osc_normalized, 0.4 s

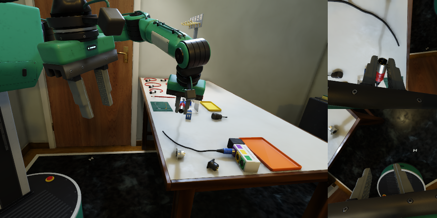R 662 -60 224, 5 21 -98, 1 -98 -20, 40. L 719 255 136, -18 37 -91, -95 -30 7, 18. Camera 914 -289 347, -41 84 -35, 88 46 8

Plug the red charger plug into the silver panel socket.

[-0.007, 0.349, -0.144, 0.277, -0.073, 0.012, 0.27, -0.020, 0.026, 0.000, -0.007, 0.040, 0.450, 1.00]
